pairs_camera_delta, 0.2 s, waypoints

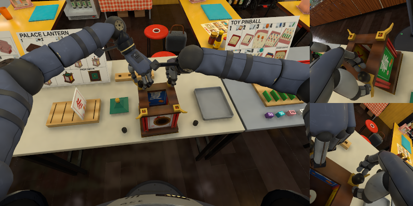R 71 -99 639, 0 56 83, -16 -82 55, 34, tips 15 22 124, 24 71 125, 6 72 125, -10 40 66, -21 40 59. L -60 -84 628, 0 55 83, -80 -50 33, 37, tips 15 -21 124, 24 -73 125, 7 -73 125, -10 -41 66, -21 -39 59. Base. Head 0 56. Camera 693, 0 -56 -83

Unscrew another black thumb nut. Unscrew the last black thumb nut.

R: position x=-2 y=+0 z=+0 rotation rx=+0.0 ry=+11.3 rz=+16.0 grip=-8 thumb thumb_x=+0 thumb_y=+7 thumb_z=+0 index index_x=+0 index_y=-7 index_z=+0 middle middle_x=+0 middle_y=-7 middle_z=+0 ring ring_x=+0 ring_y=+0 ring_z=+0 little little_x=+0 little_y=+0 little_z=+0 | L: position x=+0 y=+0 z=+0 rotation rx=-0.3 ry=+11.0 rz=+16.2 grip=-10 thumb thumb_x=+0 thumb_y=-8 thumb_z=+0 index index_x=+0 index_y=+8 index_z=+0 middle middle_x=+0 middle_y=+8 middle_z=+0 little little_x=+0 little_y=+0 little_z=-1 | base forward=+0 left=+0 turn_left=+0.0
